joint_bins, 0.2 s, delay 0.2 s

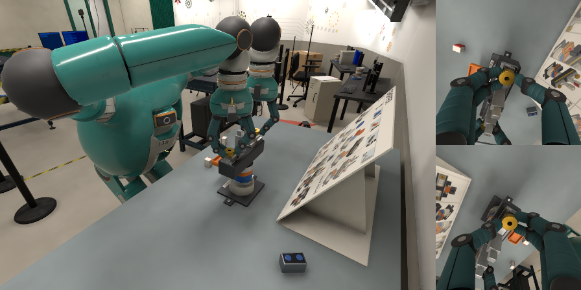R joints 128 73 -79 103 -69 97 33, 485 -197 171, 0 -1 -100, -90 -44 1, 16, tips 0 -17 145, 12 18 146, -12 16 146. L joints 136 29 -81 69 -69 94 78, 510 -70 170, 0 0 -100, 99 13 0, 16, tips 0 17 144, 12 -18 146, -12 -16 146. Torso joints 392. Base. Camera 651 -602 433, -38 78 -50, 90 43 -2

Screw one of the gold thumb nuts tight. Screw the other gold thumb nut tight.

132 129 122 128 130 126 209 2 128 128 128 128 128 128 128 128 128 124 126 136 127 122 133 47 2 128 128 127 128 127 128 128 127 128 128 128 128 128
